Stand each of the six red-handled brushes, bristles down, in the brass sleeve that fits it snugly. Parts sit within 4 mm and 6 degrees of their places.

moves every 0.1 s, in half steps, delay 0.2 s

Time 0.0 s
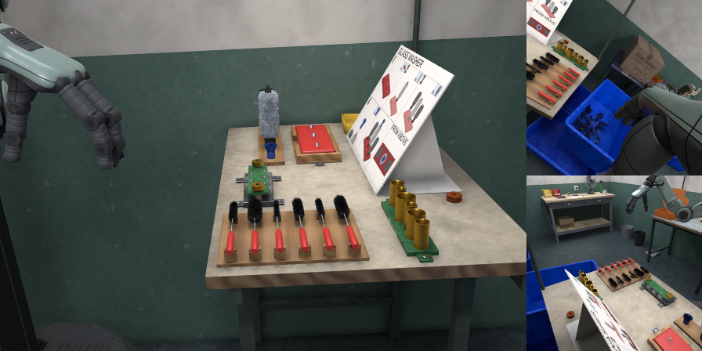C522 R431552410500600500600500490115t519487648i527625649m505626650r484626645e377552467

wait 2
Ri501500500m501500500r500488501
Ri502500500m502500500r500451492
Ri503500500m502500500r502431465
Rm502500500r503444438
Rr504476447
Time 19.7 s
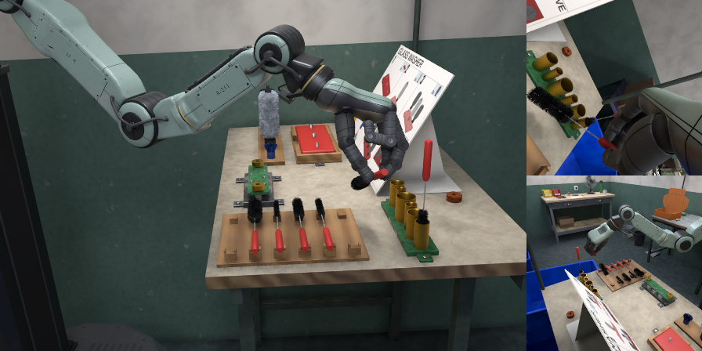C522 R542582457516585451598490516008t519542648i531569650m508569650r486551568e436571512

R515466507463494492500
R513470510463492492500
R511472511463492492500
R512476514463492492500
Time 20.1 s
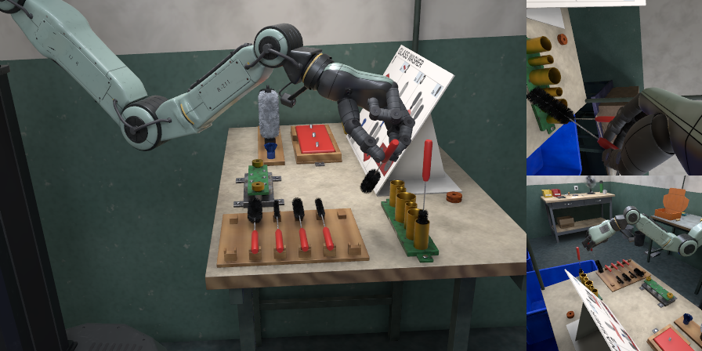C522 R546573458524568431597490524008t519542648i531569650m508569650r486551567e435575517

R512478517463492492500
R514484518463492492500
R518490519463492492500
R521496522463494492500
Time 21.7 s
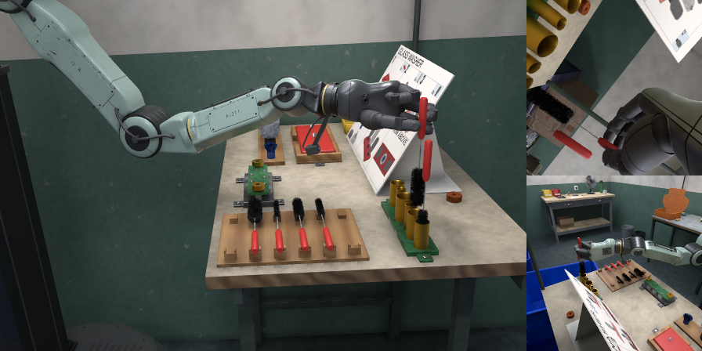C522 R562567470543500410590500543008t519542648i531569650m508569650r486551567e430584531

R503520500
R500524500
R500528500
R500534500
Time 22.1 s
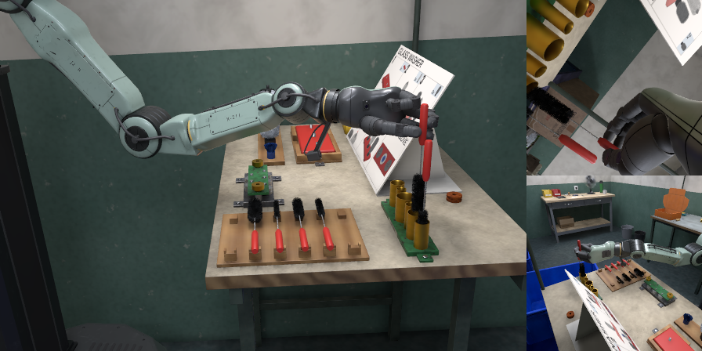C522 R562570469543499410590500543008t519542648i531569650m508569650r486551567e430584531

R500542500
R499544502t500507498i499497499m500497498
R499536502t500502500i500499500m500499500
R500522500t500499500i500501500m500501500
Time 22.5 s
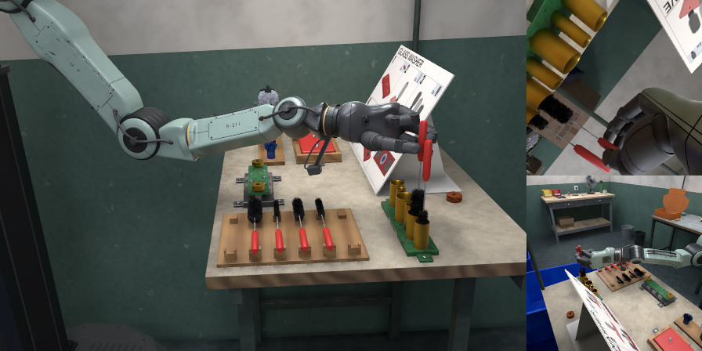C522 R562578469543499410590500543008t519542648i531569650m508569650r486551567e429585531

R500508500
R500504500t500499500i500501500m500501500
Ri500501500m500501500
Rt500497500i500503500m500503500
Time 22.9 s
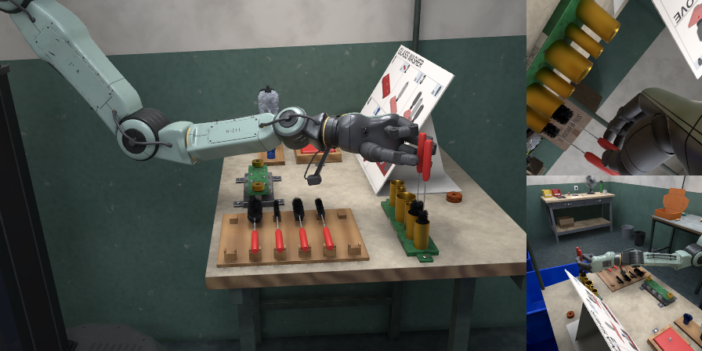C522 R562583470543499410590500543011t519540648i531570650m508571650r486551567e428585531

hold
Ri500503500m500503500r500498504
Rr500497507
R499498502r500497508
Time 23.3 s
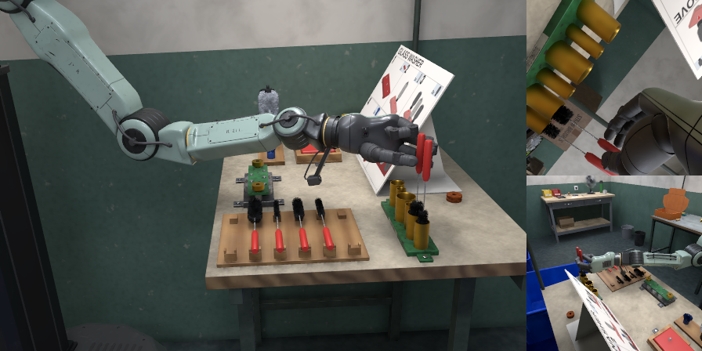C522 R562583470543499410590500543017t519537648i531573650m508574650r486551567e428585531

R493498515i500501500r500499507
R482500529502500501500r500500505
R466502537510502503500
R453504534524506506500r500500502
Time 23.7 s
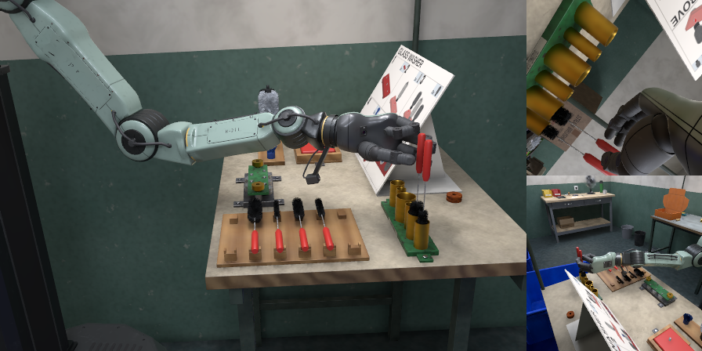C522 R561583472543500410590500543019t519537648i531575650m508575650r486548577e427586532

R452502516531508506500
R457504497535508507500
R460506487537508508500
R463506486537508508500
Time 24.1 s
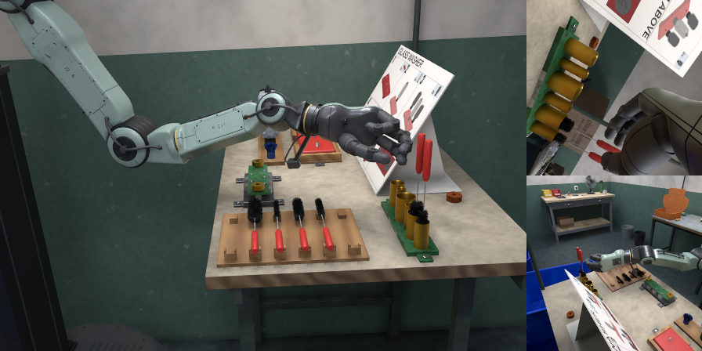C522 R551584477539518410592496539019t519537648i531575650m508575650r486548580e421591536

R464508487537508508500
R467508487537508508500
R469510484537510508500
R472512484537510508500
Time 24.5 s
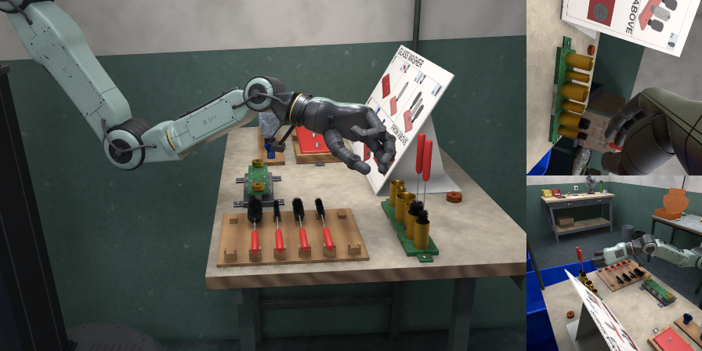C522 R543587475533545417594492533019t519537648i531575650m508575650r486548580e419591534

R473514482537508508500
R475516483537508508500
R477516484535508510500
R478518483535508510500
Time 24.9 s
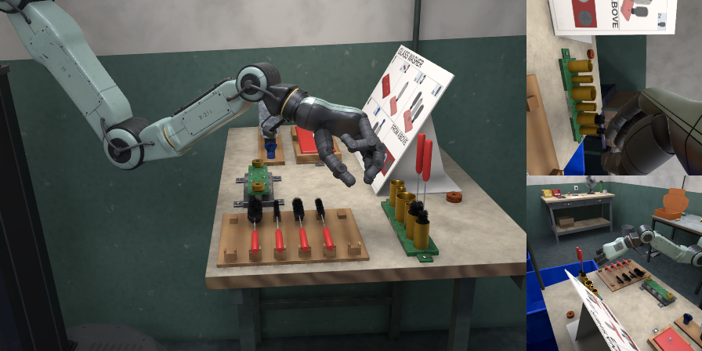C522 R537591472526565429596490525019t519537648i531575650m508575650r486548580e421589529

R479520481537508508500
R479518481537508508500
R479520481537508508500
R479520481537508508500
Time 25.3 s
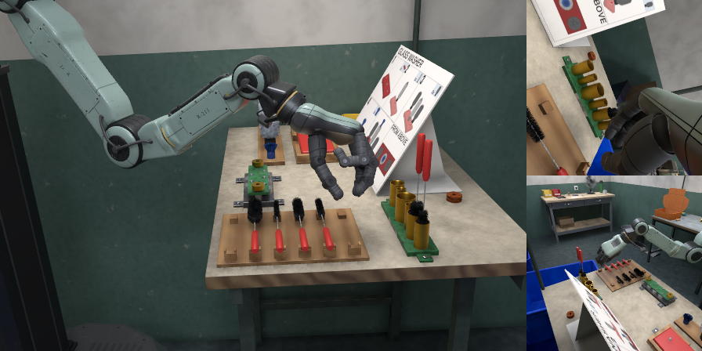C522 R531596469516586451598491516019t519537648i531575650m508575650r486548580e423586522

R479522481537508508500
R479520481535508507500
R479522481535506507500
R481520482532506507500
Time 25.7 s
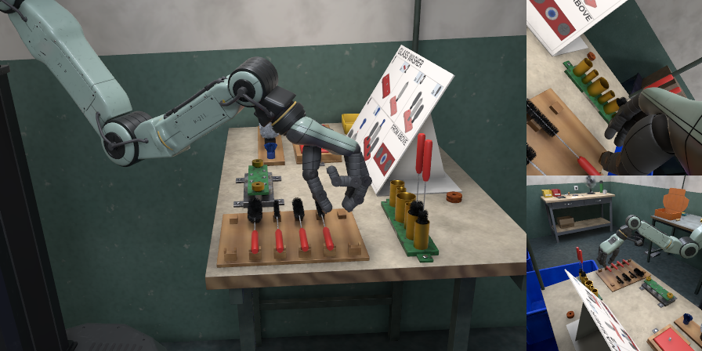C522 R526601466508596473599494508019t519537648i531575650m508575650r486548580e425582515

R485516486525506507500
R492508491516504502500
R495504496507502501500
hold
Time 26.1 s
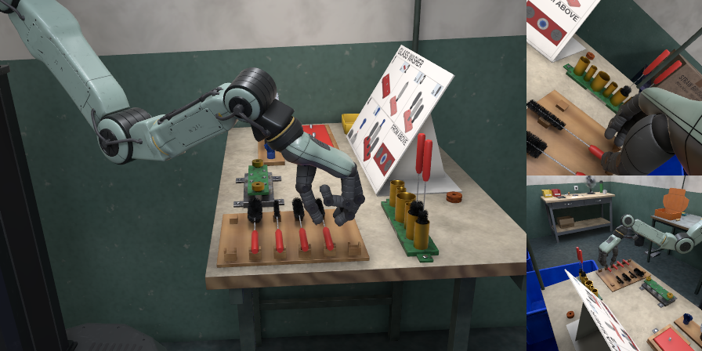C522 R522606463502600498600498502019t519537648i531575650m508575650r486548580e425578507

hold
R500512500
R500526500
R500532500
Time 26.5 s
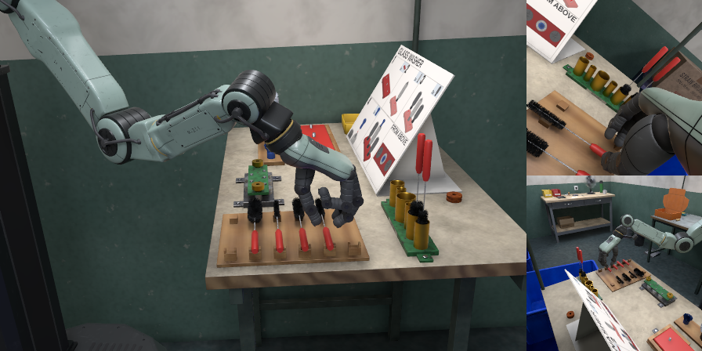C522 R522606463502600500600498501019t519537648i531575650m508575650r486548580e425578506

R502530501t500501500i500499500m500498500
R500520503t500504500i500495500m500495500
R500510500500500500500m500495500
Rt500504500i500496500
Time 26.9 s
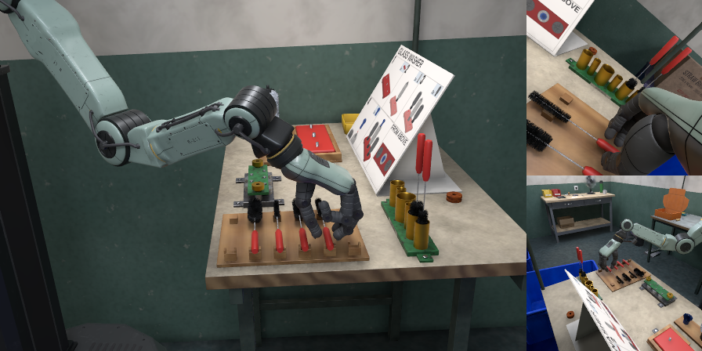C522 R522613463502600500600498502017t519538648i531575650m508574650r486548580e424579507

R500500500t500499500i500499500m500499500
Rt501503499i499499499m500498499r500500499
Rt501507498i499497499m499496498r500500496
R500498500t501509498i499496499
R500484500r500500496
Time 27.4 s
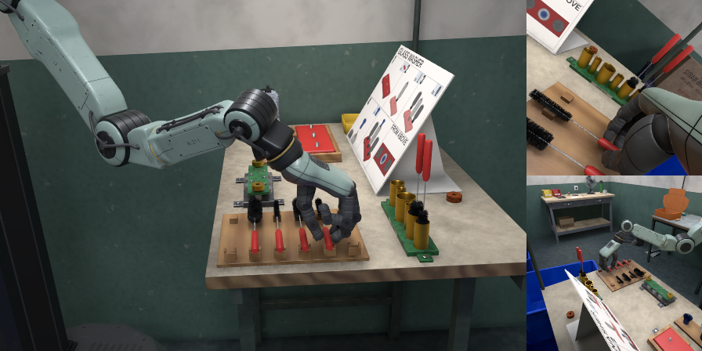C522 R522614463502600500600498502011t519540648i531570650m508570650r486548579e424579507

R501466498i500495499m500495498r500500497
R510446497491498498500t501508498r500501497
R516430495481496495500r500501497
R524430496475494493500r500501497
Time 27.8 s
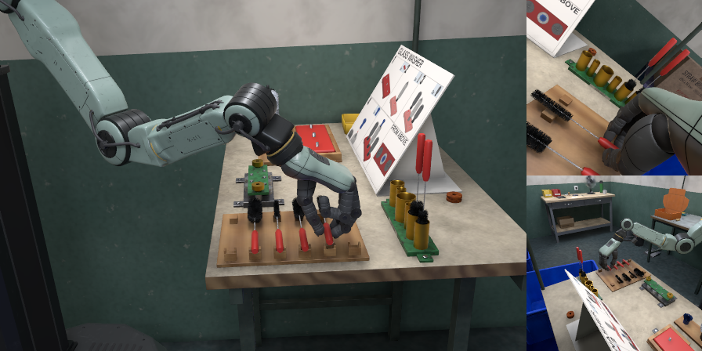C522 R522610463502600500600498502009t519542648i530570650m508569649r486548574e424578507

R529438495471492492500
R531448496468492493500r500501497
R530454498468492493500
R528456504466492491500
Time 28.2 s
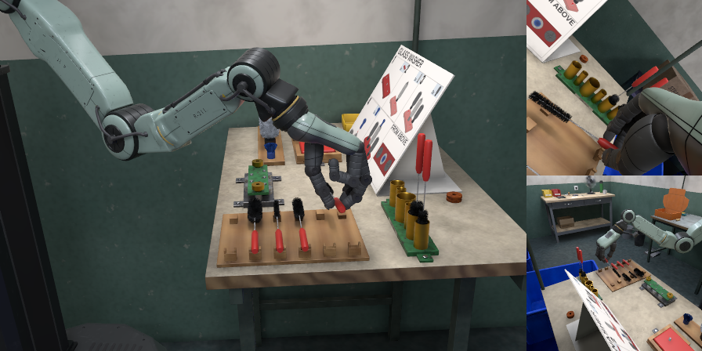C522 R526597461506599485600494506008t519542648i531569650m508569649r486549571e428576508

R526458505466492491500t500509497r500502499
R527460508466492491500
R525462510466492491500
R524466511466492491500
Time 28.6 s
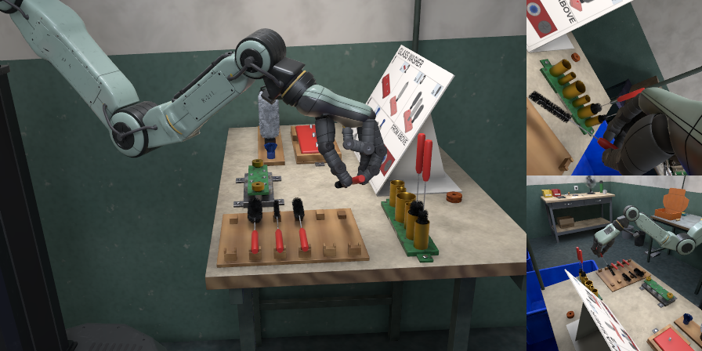C522 R534585461515590458598490515008t519542648i531569650m508569649r486551568e431576513

R523466513466494491500
R522468517468492493500
R521470519466492491500
R519474518466492491500
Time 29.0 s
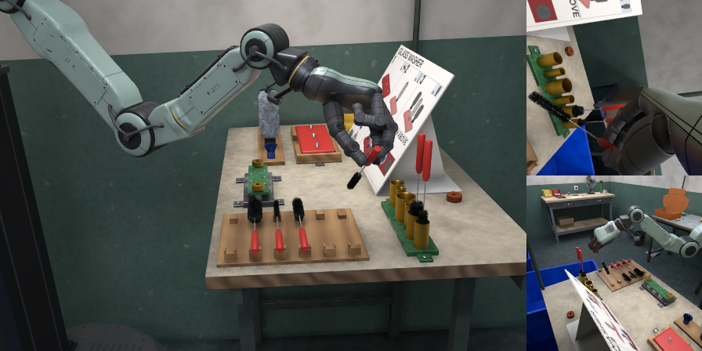C522 R540576462523575438597489523008t519542648i531569650m508569649r486552568e431578518

R520476520466492491500
R521480522466492491500
R522484524466492491500
R523488523466492491500
